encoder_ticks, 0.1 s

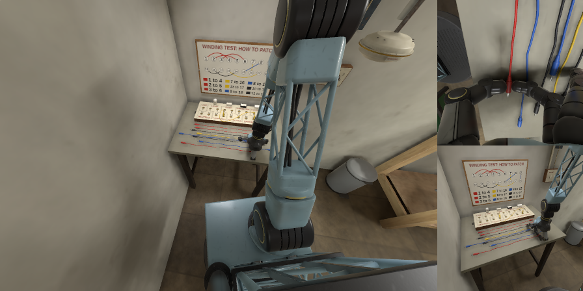R joints 1 28 -10 138 20 11 -13, 502 -79 0, 7 -2 -100, 96 -28 8, 8, tips 0 -18 153, 30 118 162, 0 13 157, -30 124 157. Torso joints 445. Base. Camera 11 195 786, 58 -7 -81, -12 -99 0
2056,2362,1935,3614,2275,2179,1903,8,0,-18,153,30,118,162,0,13,157,-30,124,157,445,0,0,2048

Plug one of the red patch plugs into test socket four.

2064,2371,1942,3611,2279,2173,1899,0,0,-12,154,30,110,168,0,3,153,-30,118,162,444,0,0,2048
